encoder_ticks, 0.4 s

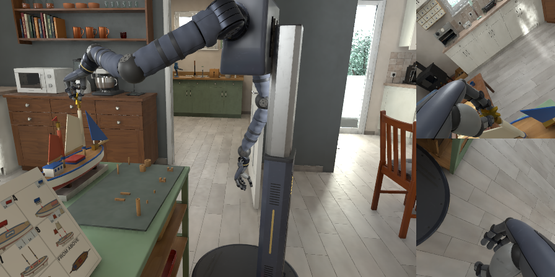R joints -14 9 -1 36 -1 -20 2, 88 -339 577, -56 -15 -81, 83 -6 -56, 31, tips 15 24 124, 21 70 125, 4 70 125, -12 70 122, -28 73 110. L joints 57 24 -48 71 25 -69 48, 729 203 1118, 10 -4 -99, -97 -23 -9, 1, tips 15 -39 124, 24 -54 126, 6 -55 125, -10 -43 56, -22 -42 51. Torso joints 908. Base. Camera -230 1140 1286, 34 -90 -27, -93 -36 1
1890,2154,2039,2459,2035,1824,2068,31,15,24,124,21,70,125,4,70,125,-12,70,122,-28,73,110,2695,2324,1497,2850,2329,1263,2592,1,15,-39,124,24,-54,126,6,-55,125,-10,-43,56,-22,-42,51,908,0,0,2048

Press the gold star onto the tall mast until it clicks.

1891,2154,2039,2459,2035,1825,2068,31,15,24,124,21,70,125,4,70,125,-12,71,122,-27,73,110,2690,2329,1498,2855,2335,1274,2582,0,17,-52,119,22,-47,123,6,-49,122,-10,-44,55,-21,-41,51,908,0,0,2048
